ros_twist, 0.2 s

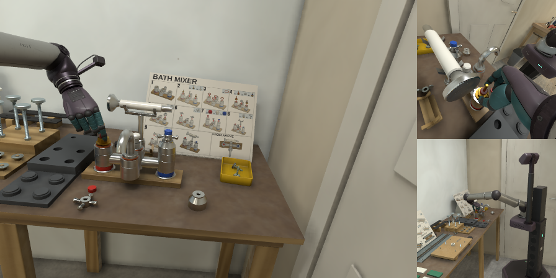R 585 164 129, 26 -25 -93, -63 -78 4, 16, tips 15 25 124, 15 69 126, 7 43 69, -10 41 61, -22 40 55. Base. Camera 35 -284 407, 90 23 -36, 29 -95 12

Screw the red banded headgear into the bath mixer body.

twist: {linear: {x: -0.001, y: -0.010, z: 0.005}, angular: {x: 0.01, y: 0.02, z: 1.63}}
gripper: {position: 0.016}
thumb: {thumb_x: 0.000, thumb_y: 0.000, thumb_z: 0.000}
index: {index_x: 0.000, index_y: 0.000, index_z: 0.000}
middle: {middle_x: 0.000, middle_y: 0.000, middle_z: 0.000}
ring: {ring_x: 0.001, ring_y: 0.001, ring_z: 0.007}
little: {little_x: 0.000, little_y: 0.000, little_z: 0.000}
cmd_vel: {linear: {x: 0.000, y: 0.000}, angular: {z: 0.00}}
